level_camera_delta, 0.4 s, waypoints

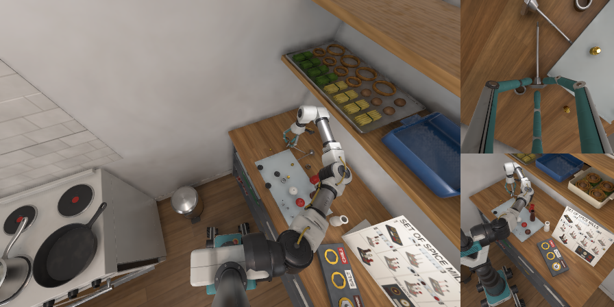R 404 966 619, 0 100 0, -86 0 -51, 28, tips 0 -20 200, 18 10 199, -18 10 200. Base. Camera 1011, 0 88 48, 100 1 0

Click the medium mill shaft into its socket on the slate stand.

R500504501500500500496t500503500i498499501m503498500 B500500500
